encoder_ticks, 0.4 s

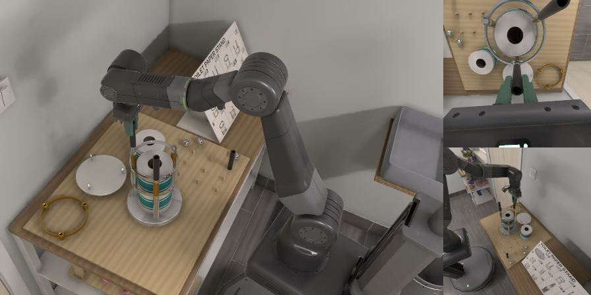R joints -13 39 66 0 75 1, 627 64 1097, 1 0 -100, -21 98 0, 17. Torso joints 515. Base. Camera 39 702 2066, 27 -58 -76, -83 -54 11
1899,2487,2803,2045,2898,2058,17,515,0,0,2048

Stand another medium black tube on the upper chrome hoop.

1899,2502,2821,2045,2864,2059,0,515,0,0,2048
